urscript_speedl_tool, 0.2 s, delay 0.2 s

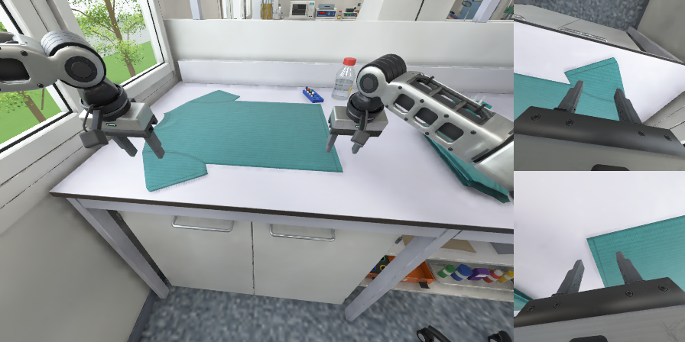R 230 312 451, 3 95 30, -100 0 10, 59. L -256 272 379, 3 96 27, -100 0 10, 57. Base. Head 6 41. Camera 399, 0 66 75, 100 0 0

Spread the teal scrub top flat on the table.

speedl(in_tool([0.003, -0.001, 0.004, 0.00, 0.00, 0.00]), a=5) # right
rq_move(130) # right
speedl(in_tool([0.010, 0.009, 0.075, -0.01, -0.08, 0.00]), a=5) # left
rq_move(132) # left
set_base([0.000, 0.000, 0.00])
set_head([0.00, 0.00])
